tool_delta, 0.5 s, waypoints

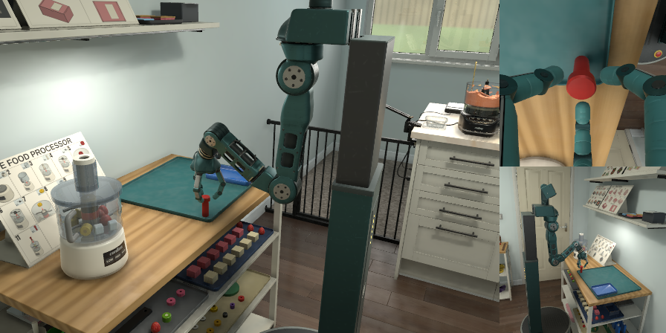R -135 617 1357, 0 100 -1, 59 0 -81, 45, tips 0 -32 151, 26 15 151, -26 15 151. Base. Camera 699, 1 35 94, 100 -2 0

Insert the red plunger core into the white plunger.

R500500502501501500496t500505501i497499501m502499502 B500500500
